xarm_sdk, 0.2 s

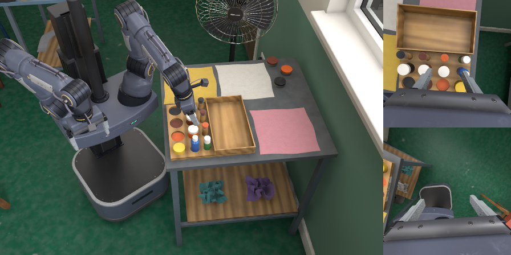R 396 -205 216, 0 0 -100, 0 -100 0, 110. L 481 190 151, 17 26 -95, 85 -53 0, 72. Base. Camera 1276 -413 1238, -52 39 -76, 60 80 -1
right.set_servo_cartesian([395.9, -204.5, 216.2, -179.9, 0.1, 0.0])
right.set_gripper_position(850)
left.set_servo_cartesian([481.2, 190.1, 151.0, 179.7, -18.0, 58.3])
left.set_gripper_position(554)
base.move(0.0, 0.0, 0.0)

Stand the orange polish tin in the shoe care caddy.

right.set_servo_cartesian([395.8, -204.6, 216.2, -180.0, 0.1, 0.0])
left.set_servo_cartesian([472.3, 238.6, 151.4, 179.9, -18.3, 58.2])
